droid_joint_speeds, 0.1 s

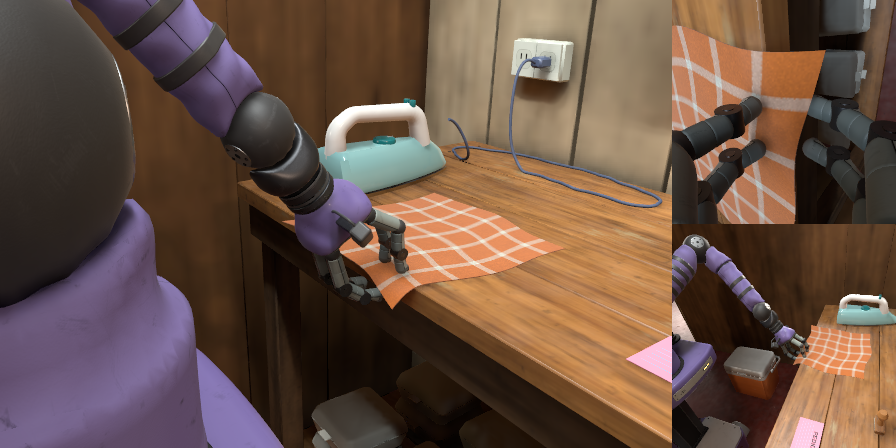R joints -86 61 -45 116 -38 -5 -73, 483 325 802, 61 -3 -79, -79 4 -62, 29, tips 18 -23 146, 18 22 147, -18 22 147, -18 -22 147. Torso joints 542. Camera 59 -230 1137, 51 78 -36, 84 -54 0

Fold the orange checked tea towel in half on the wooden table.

[0.04, -0.07, 0.01, -0.01, -0.04, 0.04, -0.03, 0.83, 0.000, 0.013, 0.000, 0.000, -0.014, 0.000, 0.000, -0.014, 0.000, 0.000, 0.014, 0.000, 0.000]
